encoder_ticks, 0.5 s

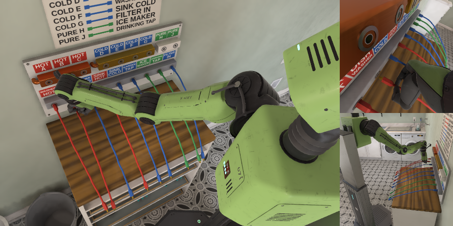R joints 40 20 54 -97 139, 589 -410 1016, 45 6 -89, -75 -51 -42, 0, tips 17 37 107, 19 53 109, 7 46 62, -10 44 55. Torso joints 920. Base. Camera 326 218 1904, -11 -59 -80, -99 1 13
2498,2281,2657,948,3624,0,17,37,107,19,53,109,7,46,62,-10,44,55,920,0,0,2048

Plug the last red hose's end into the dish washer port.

2499,2287,2660,943,3620,0,19,50,99,22,40,100,7,46,62,-10,44,55,920,0,0,2048
